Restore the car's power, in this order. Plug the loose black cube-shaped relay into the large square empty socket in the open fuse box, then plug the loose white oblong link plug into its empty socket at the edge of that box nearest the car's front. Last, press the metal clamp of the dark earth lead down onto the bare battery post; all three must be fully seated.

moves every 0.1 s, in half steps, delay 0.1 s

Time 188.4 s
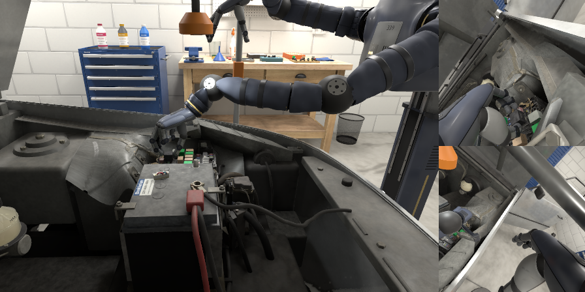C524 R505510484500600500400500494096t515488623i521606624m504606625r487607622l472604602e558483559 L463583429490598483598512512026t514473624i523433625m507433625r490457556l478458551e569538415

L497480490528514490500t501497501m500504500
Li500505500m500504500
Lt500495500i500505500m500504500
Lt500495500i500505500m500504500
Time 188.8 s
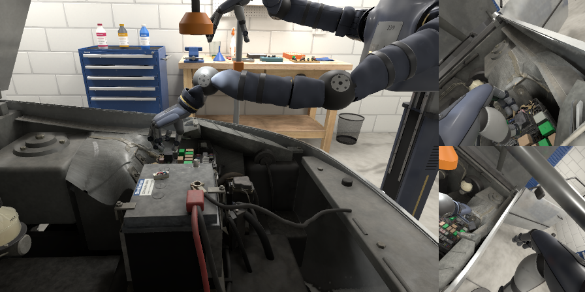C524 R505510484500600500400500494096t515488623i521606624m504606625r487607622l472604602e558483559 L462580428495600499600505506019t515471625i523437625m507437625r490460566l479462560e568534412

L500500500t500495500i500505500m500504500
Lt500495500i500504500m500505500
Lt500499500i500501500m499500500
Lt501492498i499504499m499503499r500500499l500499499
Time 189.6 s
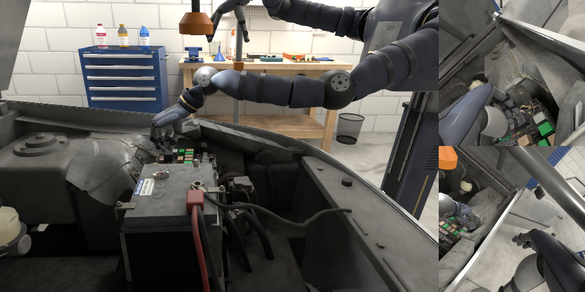C524 R505510484500600500400500494096t515488623i521606624m504606625r487607622l472604602e558483559 L462580428495600499600505506000t516459623i523446625m506445624r490460565l479460559e568534412

L500502500i500497501r500500501l500500501
L500506500r500500502
L500506500
L502506499m500499500
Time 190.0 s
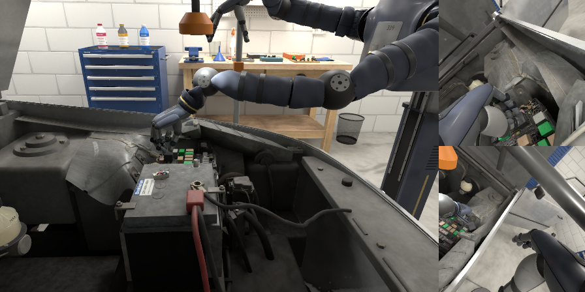C524 R505510484500600500400500494096t515488623i521606624m504606625r487607622l472604602e558483559 L462581428495600499600505506003t515462625i523444625m506444626r490460566l478461559e568534412

L502516499
L502526499
L503538497500500500500
L500548494t501498499
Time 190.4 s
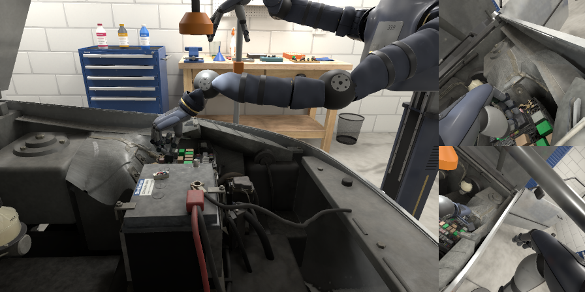C524 R506509484500600500400500494096t515488623i521606624m504606625r487607622l472604602e558482559 L463582428494600499600506506005t514465625i523444625m506445625r490460566l479461560e568534413

L502556493
L502566490t501496499
L502574490t502496499m500498501
L504580489
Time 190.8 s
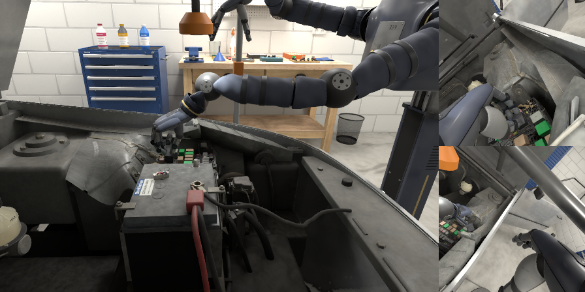C524 R507509485499600500400499494096t515488623i521606624m504606625r487607622l472604602e558482559 L462583428492600500600508505006t514465625i523444625m506444624r490460566l479461560e568534414

L504578489t502495499
Lt502497500i500501500
Lt502492498i500504499m500503499r500500499l500500499
Lr500500497l500500498
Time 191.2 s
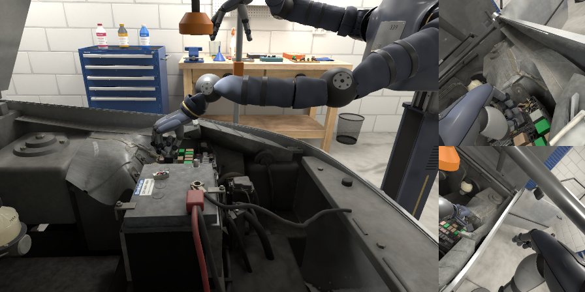C524 R508508485499600500400499494096t515488623i521606624m504606625r487607622l472604602e558483559 L463584428492600500600508505005t514463624i523443626m506443625r490460566l479461559e567534414

L501574492t502491498i499505498m500504499l501500497
L501574492t502490498i499506498m500503499r500500497
L501570492t502490497
L499548493t502494498i499503498m500497500
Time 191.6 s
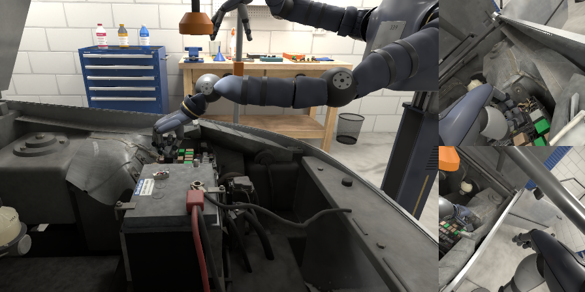C524 R508508485499600500400499494096t515488623i521606624m504606625r487607622l472604602e558483559 L463584428493600500600507505003t514463623i524443626m506447624r490460562l479461557e567534414

L497520497t501503500i500496499m500491501r500500502l500500502
L497482500t501510501i500492500m500487502
L497450500t501511501i500491500
L500446503r500500502l500500502
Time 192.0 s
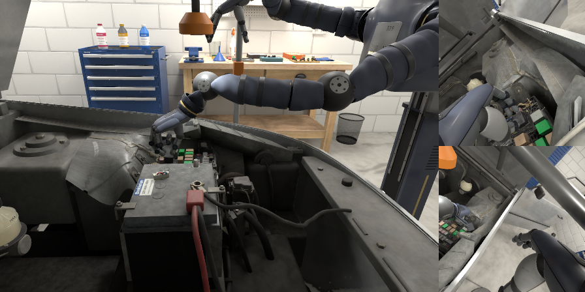C524 R505510484500600500400500495096t515488623i521606624m504606625r487607622l472604602e558483559 L462582428496600500600504506015t515468624i524438625m506437625r490460564l479461558e568535413

L504472502t500503500i500498500m500498500
hold
hold
hold
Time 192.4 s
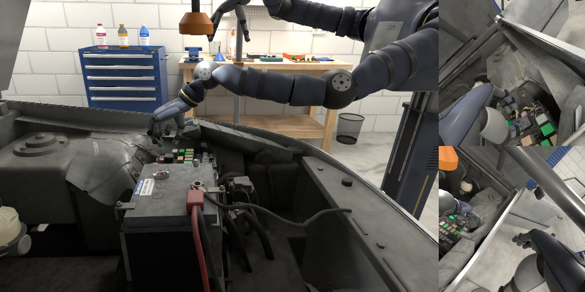C524 R506509484500600500400500494096t515488623i521606624m504606625r487607622l472604602e558482559 L463576428495600499600505506024t515473624i524434625m506434625r490460566l479461560e567534412

L500502500
Lt500501501i500498501m500501500
Lt500509502i499488502m499507496
L500500500t500523502i497474502m499519478
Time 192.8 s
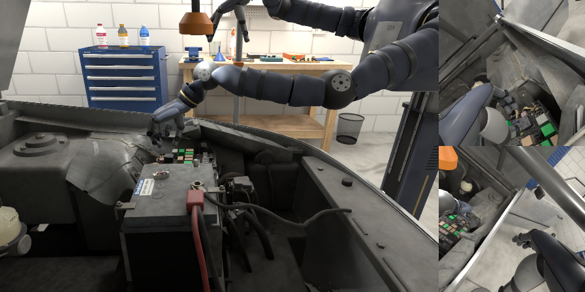C524 R505509484500600500400500494096t515488623i521606624m504606625r487607622l472604602e558482559 L463576428495600499600505506025t515474624i524432626m506434625r490460566l479461560e567534412

Lt500532500i495469499m500520462
Lt500530497i493473496m500514461
Li494485496m501503473
Lm501500487
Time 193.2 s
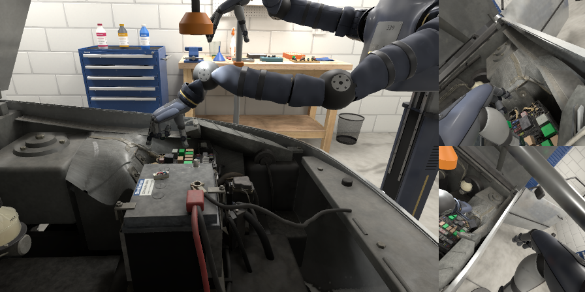C524 R505509484500600500400500494096t515488623i521606624m504606625r487607622l472604602e558482559 L462576428495600499600505506065t515507624i518398625m506456584r490460566l479461560e568534412

Lm501500494
hold
L503496487500498500500t501488501i500508501
L505488465t501484502i500511502
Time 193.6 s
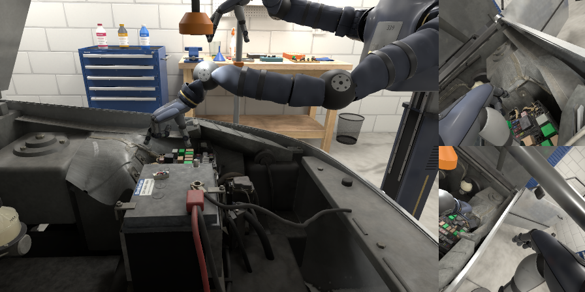C524 R505509484500600500400500494096t515488623i521606624m504606625r487607622l472604602e558482559 L462576428495600499600505506071t515512623i515395624m507456575r490460566l479461560e568534412

L508482441497494500500t500486501i500512501
L511480423496492498500t500489500i500506499
L512478414495488497500t500490499
L511480410492482496500t500488500i500507499
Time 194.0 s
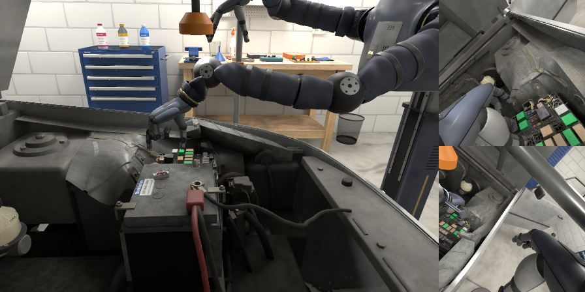C524 R505509484500600500400500494096t515488623i521606624m504606625r487607622l472604602e558482559 L464573414496600497599505511046t515494625i515410626m507456575r490460566l479461560e569534405

L511484410491478495500t500495500i500510500e502482465
L512488412489478493500t500497500i500511500
L512490414489478493500t500498500i500504500
L510494421489478493500i500505500
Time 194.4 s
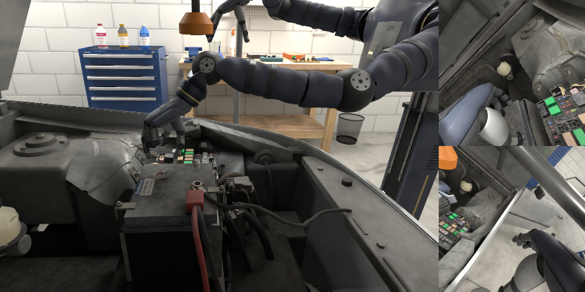C524 R505510484500600500400500494096t515488623i521606624m504606625r487607622l472604602e558483559 L467569395500599490597502526033t516486624i515420626m507456575r490460566l479461560e570531398

L507498431491480495500t500497500
L506498448493484495500i500505500m500500499
L504500468495490497500t501488498i501513498m500500497r500499498l500500498
L501500486t500499500i499500500m499500500r500500501l500501500
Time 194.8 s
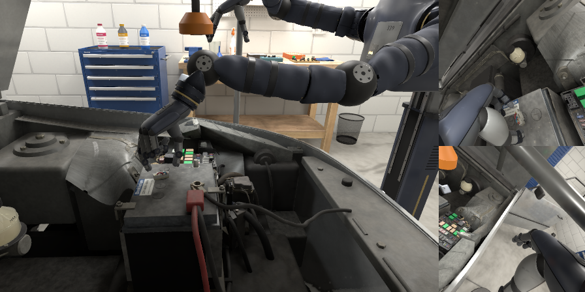C524 R505509484500600500400500494096t515488623i521606624m504606625r487607622l472604602e558483559 L469569381506599485592500539027t515483624i515425626m507456574r490460566l479461560e569527396

Li499496500r500500501
Ll500500501
hold
L500502500t500501500
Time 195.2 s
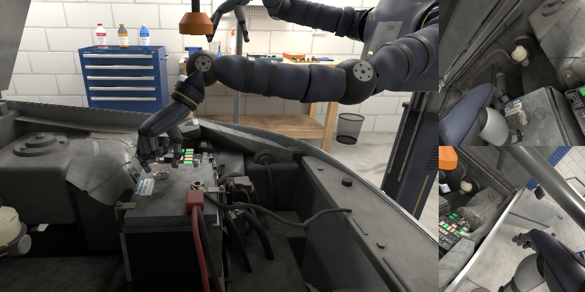C524 R505509484500600500400500494096t515488623i521606624m504606625r487607622l472604602e558483559 L469569380506598484592501539027t515482624i515424625m506456574r490460566l478461560e568526396

L498508501
L498514501
L498518501500502500500
L498518501
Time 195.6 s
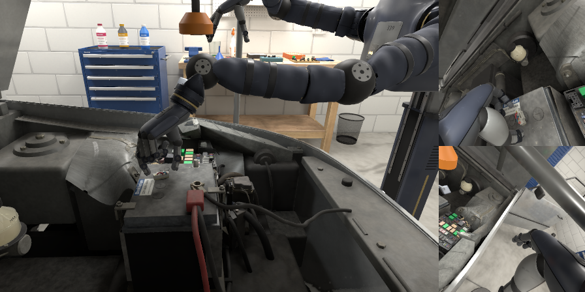C524 R505509484500600500400500494096t515488623i521606624m504606625r487607622l472604602e558483559 L468571380506598484592501539027t515482624i515423625m506456574r490460566l478461560e568526396

L498514501
L499508498
L502504499
hold
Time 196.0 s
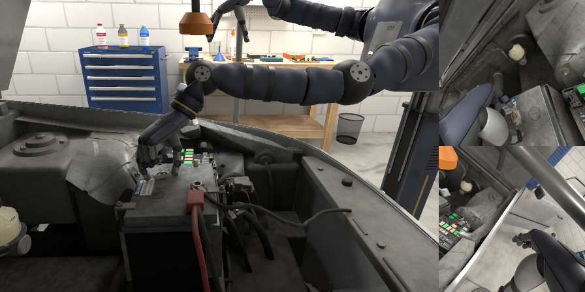C524 R505510484500600500400500494096t515488623i521606624m504606625r487607622l472604602e558483559 L468574380506598484592500538027t515482624i515423625m506456574r490460566l478461560e568527397

hold
Lt500492500i500509500
Lt500489500i500512500
Lt500498500i501502500
Lt500493499i501507499m500500499r500500498l501500499
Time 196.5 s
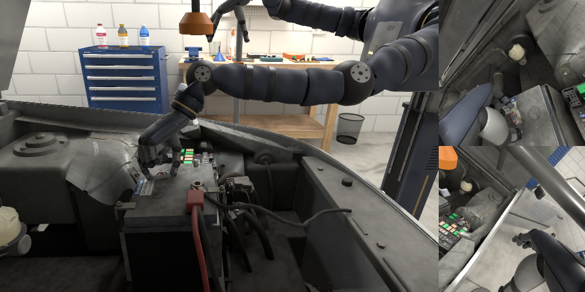C524 R505510484500600500400500494096t515488623i521606624m504606625r487607622l472604602e558483559 L468574380506598484592501538018t515476624i515430626m506456574r490460566l478461560e568527397

L500500500t501487497i502512497m501500497r500500497l501500497
Lt501483496i501516496
Lm500500497r500500497l501500497
Lt501484496i502516496m500500497r500500497l501500497
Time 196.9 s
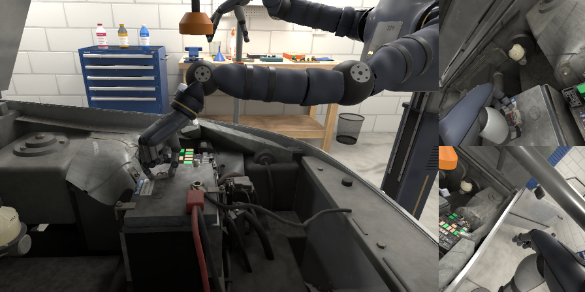C524 R505510484500600500400500494096t515488623i521606624m504606625r487607622l472604602e558483559 L468574380506598484592501538015t515474624i515431625m507456572r490460564l479461557e568527397

Lm500500497r500500497
Lm500500497r500500497l500500498
Lm500500497r500500497l500500498
L501488502500504500500
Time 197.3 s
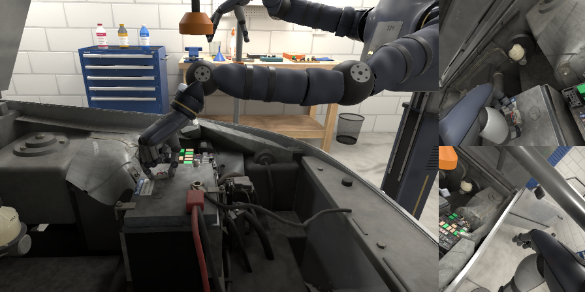C524 R505510484500600500400500494096t515488623i521606624m504606625r487607622l472604602e558483559 L468574380506598484592501538015t515474624i516432625m507456568r491460560l479461554e568527397

L502468506500512500500m500500497r499499498l500499498
L506464513500526500500
L511474522500544500500
L513488525502556499500m500499498r500499499l500499499
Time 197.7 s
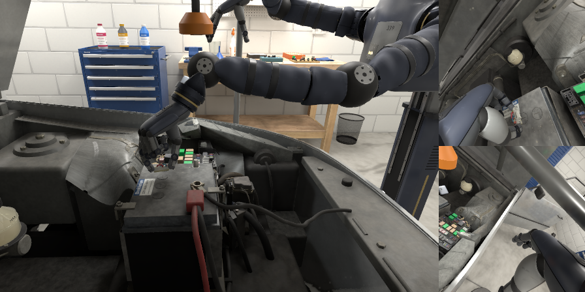C524 R505510484500600500400500494096t515488623i521606624m504606625r487607622l472604602e558483559 L468569382504598483596501529015t515474624i516432625m507456565r490460558l479460552e570528394

L512494527502560499500
L512498529500560500500
L512498529500558500500r500499499l500499499
L513498528500558500500
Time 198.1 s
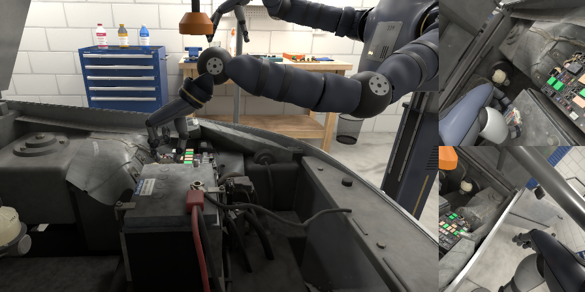C524 R505510484500600500400500494096t515488623i521606624m504606625r487607622l472604602e558483559 L471567388497598482599500487016t515474624i516432625m506455563r490459557l478459551e574532389

L512498527502560499500
L512500527502560499500t502484496r500498500
L513500528501558502500
L517502530501558502500
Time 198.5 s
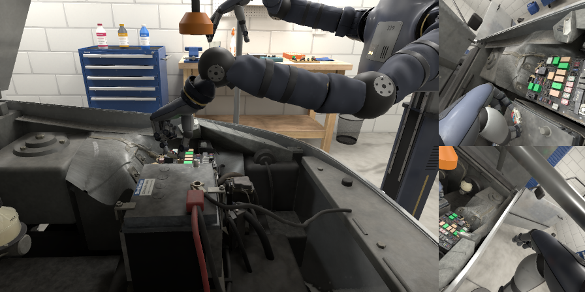C524 R505509484500600500400500494096t515488623i521606624m504606625r487607622l472604602e558483559 L473567394491598485584500446016t515474624i516432625m506455563r490458556l478458551e574531387

L520504530500560500500
L525506533499560498500
L535512539500560500500
L549522545502556499500
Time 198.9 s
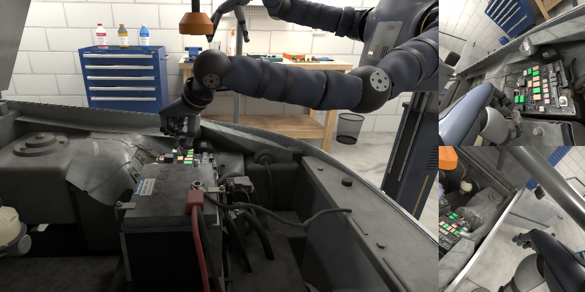C524 R505510484500600500400500494096t515488623i521606624m504606625r487607622l472604602e558483559 L477568401485598490553500415016t515474624i516432625m506455563r490456556l478458551e572529389

L565532550502550499500
L570538559500542500500e534552487
L564540567499536498500e530546496
L542542575500526497500
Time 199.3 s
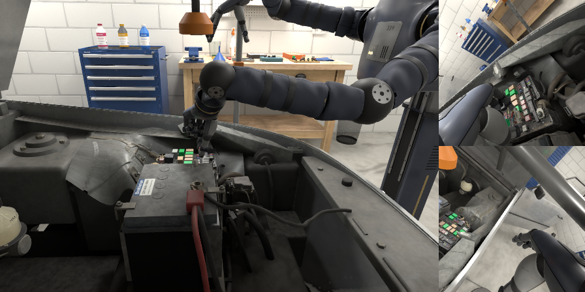C524 R505510484500600500400500494096t515488623i521606624m504606625r487607622l472604602e558483559 L489574412482598497518500402016t515474624i516432625m506455563r490456556l478458551e576536388

L515544577
L499546561
L496544532500500500500
L496534511
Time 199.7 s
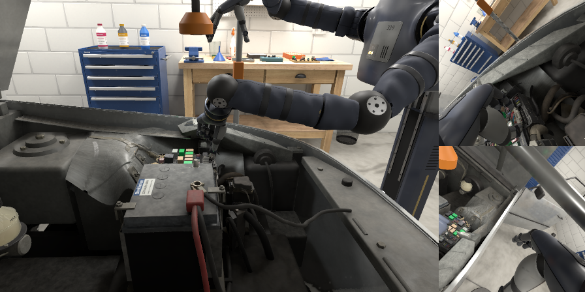C524 R505510484500600500400500494096t515488623i521606624m504606625r487607622l472604602e558482559 L494583427483598499507500400016t515474624i516432625m506455563r490456556l478458551e578542393

L500516503
L500504500
hold
hold
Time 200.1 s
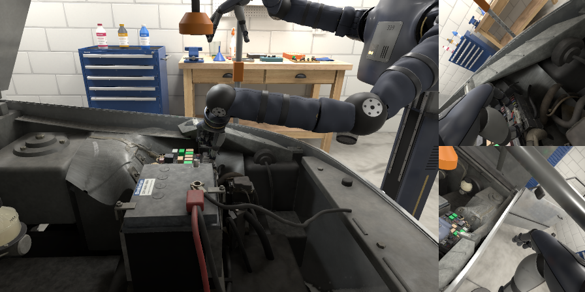C524 R505510484500600500400500494096t515488623i521606624m504606625r487607622l472604602e558482559 L494587428482598499507500400016t515474624i516432625m506455563r490456556l478458551e578543395

L495500497510498487500
L489500493517498473500
L490502498515498474500
L496504501508500488500
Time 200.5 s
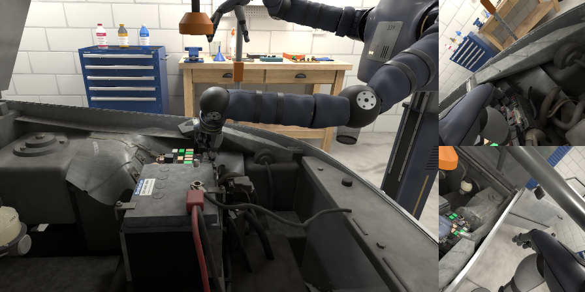C524 R505509484500600500400500494096t515488623i521606624m504606625r487607622l472604602e558482559 L493588428492600505508506400016t516474624i516432625m506455563r490456556l478458551e573538399

L499506498
L497504497
hold
L496506498498500504500
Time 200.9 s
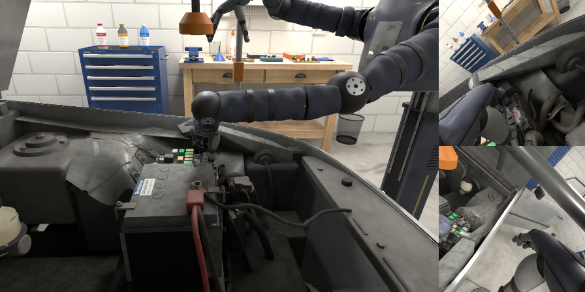C524 R506509484500600500400500494096t515488623i521606624m504606625r487607622l472604602e558482559 L493588428497600509508509401015t517474624i516431625m506455563r490456556l478458551e569533402

L497506497499500508500t498485496
L500506494499498511500
L503506495499498511500
L503506497497500513500
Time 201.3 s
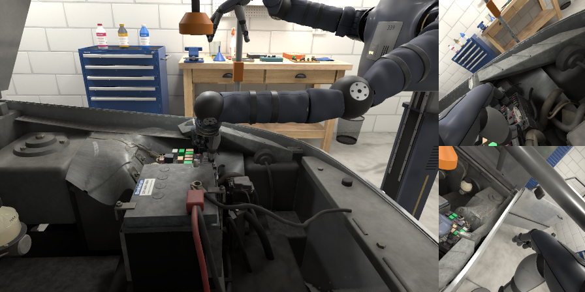C524 R506509484500600500400500494096t515488623i521606624m504606625r487607622l472604602e558483559 L493588428492599508508509401015t518473624i516431626m506455563r490456556l478458551e572537400

L503506497496500508500t496486496
L502506499497500505500
L502506499
hold
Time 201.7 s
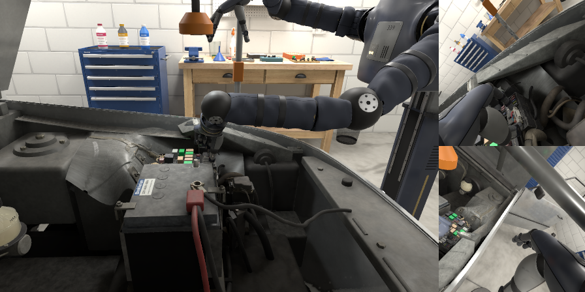C524 R505509484500600500400500494096t515488623i521606624m504606625r487607622l472604602e558483559 L493588428486599506508508401015t517473624i515431626m506455563r490456556l478458551e576541397

hold
hold
L499500498502502499500
L499498498503504497500
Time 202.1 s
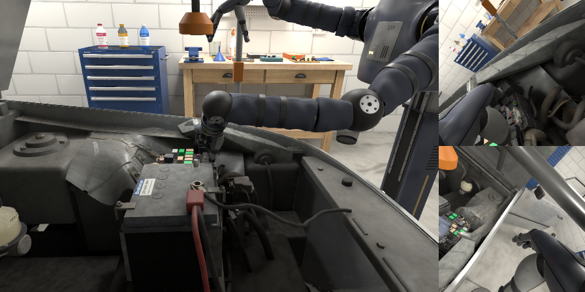C524 R505509484500600500400500494096t515488623i521606624m504606625r487607622l472604602e558483559 L493588428486599506508508401015t516473624i515431626m506455563r490456556l478458551e576542396

L497498500502504496500
L497498500502502496500
hold
hold
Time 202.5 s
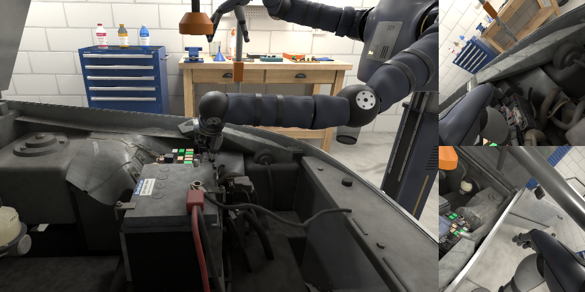C524 R505509484500600500400500494096t515488623i521606624m504606625r487607622l472604602e558483559 L493588428489599508506509401015t516473624i515431626m506455563r490456556l478458551e574540398

hold
L496498501500500497500
L496496501502500493500
L494496502501500492500
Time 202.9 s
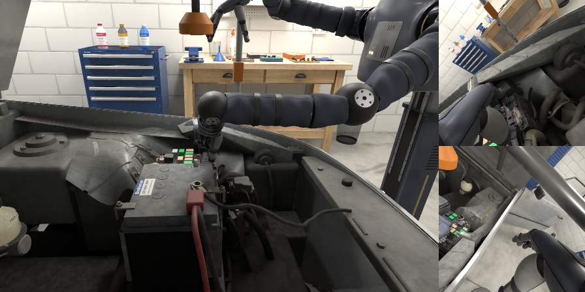C524 R505509484500600500400500494096t515488623i521606624m504606625r487607622l472604602e558482559 L493588428491599509507509401015t516473624i515431626m506455563r490456556l478458551e574539398

L494498502499500493500
L494498502499500496500
L497498503
Lt496485496i502517495
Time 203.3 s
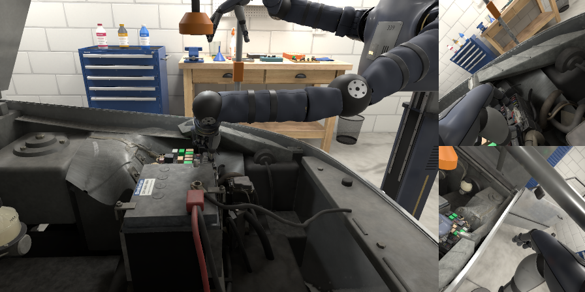C524 R505509484500600500400500494096t515488623i521606624m504606625r487607622l472604602e558482559 L493588428496600509507509401016t517474624i515431626m506455563r490456556l478458551e570535401

hold
hold
L501498502499502511500
L506498500498504520500
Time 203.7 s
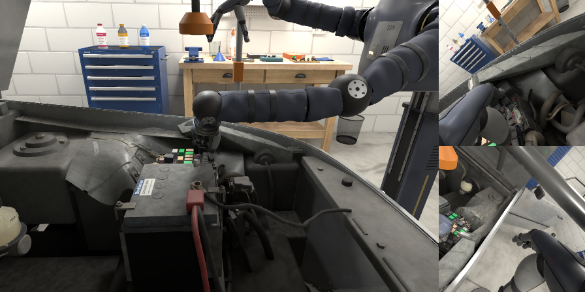C524 R505509484500600500400500494096t515488623i521606624m504606625r487607622l472604602e558482559 L493588428495599509507509401016t517475624i515432625m506455563r490456556l478458551e570535401

L506498500499502524500
L504498502499500524500
L503498500498500523500
L501498502498500520500
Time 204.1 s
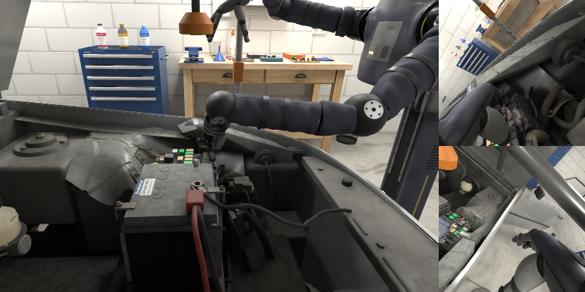C524 R505509484500600500400500494096t515488623i521606624m504606625r487607622l472604602e558483559 L494588428479597508505509401016t516475624i515432625m506455563r490456556l478458551e578544395

L500500500500500513500
hold
hold
hold
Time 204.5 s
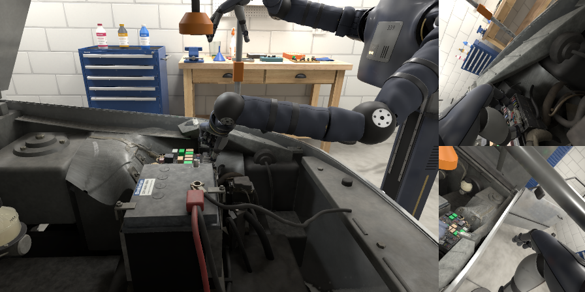C524 R505509484500600500400500494096t515488623i521606624m504606625r487607622l472604602e558482559 L494588428472596508504509401016t516475624i515432625m506455563r490456556l478458551e582548393

Lt496484496
L497502500
L497504500
L499504498
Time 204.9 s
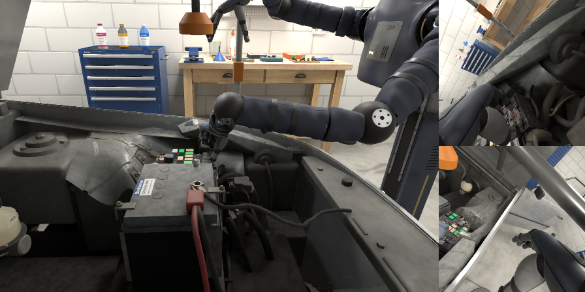C524 R506509484500600500400500494096t515488623i521606624m504606625r487607622l472604602e558482559 L494588428472596508504509401016t516475624i515432625m506455563r490456556l478458551e582548393

L499506498
L497506497499500498500
L498506494
L498506494497500497500
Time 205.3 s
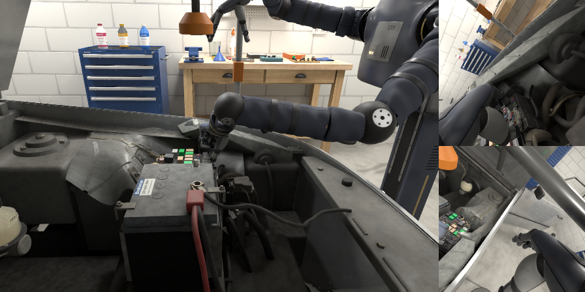C524 R506509484500600500400500494096t515488623i521606624m504606625r487607622l472604602e558482559 L494588428472596507504509400015t515474624i515432625m506455563r490456556l478458551e582548393

L497508497496500495500
L496508498493500495500
L494508500493500495500
L494508500496500495500
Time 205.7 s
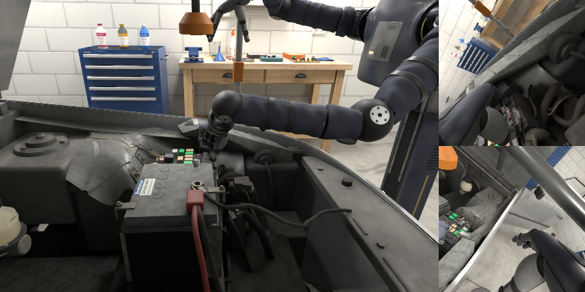C524 R506509484500600500400500495096t515488623i521606624m504606625r487607622l472604602e558482559 L494588428475597504505505400015t514473624i515431625m506455563r490456556l478458551e581547394

L494508500497500497500
hold
hold
L499506498503502503500
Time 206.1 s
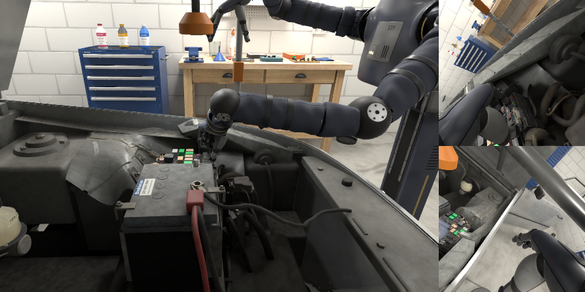C524 R506509484500600500400500494096t515488623i521606624m504606625r487607622l472604602e558482559 L494588428477597503505504400015t514473624i515431625m506455563r490456556l478458551e580546394

L500506497505502503500
L502506499505500503500
hold
L500506497
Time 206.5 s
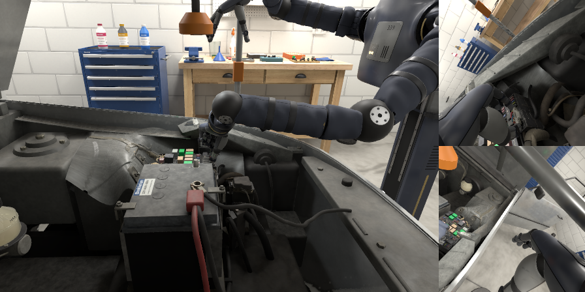C524 R506509484500600500400500494096t515488623i521606624m504606625r487607622l472604602e558483559 L494588428475597505505507400015t513473624i515431625m506455563r490456556l478458551e581547394

L497506497499502498500
L499506498496502498500
L497506500495500497500t500486496
hold
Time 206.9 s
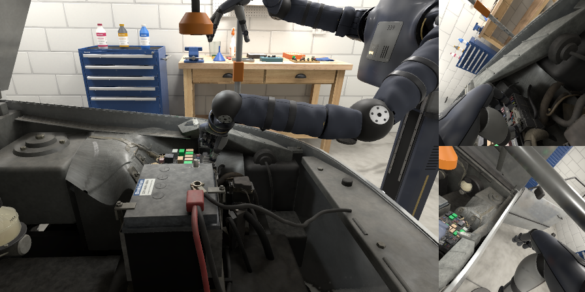C524 R506509484500600500400500495096t515488623i521606624m504606625r487607622l472604602e558482559 L494588428476597504505505400015t513473624i515431625m506455563r490456556l478458551e581547394

hold
hold
L499500498497500497500
L497496500496500495500
